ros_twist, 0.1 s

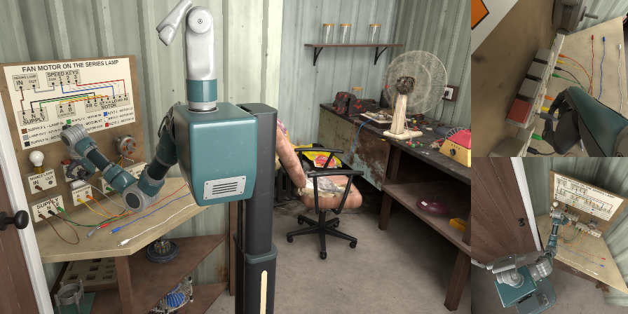R 441 -560 970, 57 -12 -81, -76 -46 -46, 1, tips 17 34 106, 19 56 108, 6 45 63, -10 43 57, -22 42 51. Base. Camera 248 788 1520, -31 -88 -35, -94 34 0

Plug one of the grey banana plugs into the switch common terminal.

twist: {linear: {x: 0.006, y: -0.013, z: 0.001}, angular: {x: 0.00, y: 0.00, z: 0.00}}
gripper: {position: 0.000}
thumb: {thumb_x: 0.000, thumb_y: 0.040, thumb_z: -0.020}
index: {index_x: 0.000, index_y: -0.040, index_z: -0.030}
middle: {middle_x: 0.000, middle_y: 0.000, middle_z: 0.000}
ring: {ring_x: 0.000, ring_y: 0.000, ring_z: 0.000}
little: {little_x: 0.000, little_y: 0.000, little_z: 0.000}
cmd_vel: {linear: {x: 0.000, y: 0.000}, angular: {z: 0.00}}
